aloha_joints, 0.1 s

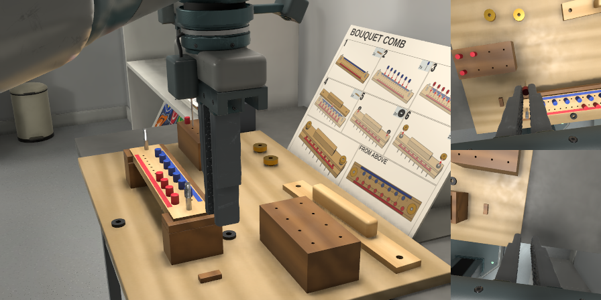R joints 138 72 -122 120 -72 96 -135, 453 -431 184, 0 0 -100, -2 -100 0, 18. L joints 126 15 -116 98 -57 73 -112, 567 24 188, 1 1 -100, -2 -100 -1, 11. Torso joints 622. Camera 273 -921 441, 33 88 -35, 93 -37 -3
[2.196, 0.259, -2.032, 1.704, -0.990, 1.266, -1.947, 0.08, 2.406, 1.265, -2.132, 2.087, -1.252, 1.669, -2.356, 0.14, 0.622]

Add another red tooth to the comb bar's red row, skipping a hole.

[2.229, 0.148, -1.989, 1.797, -0.958, 1.189, -1.772, 0.00, 2.406, 1.265, -2.131, 2.088, -1.252, 1.669, -2.355, 0.14, 0.622]
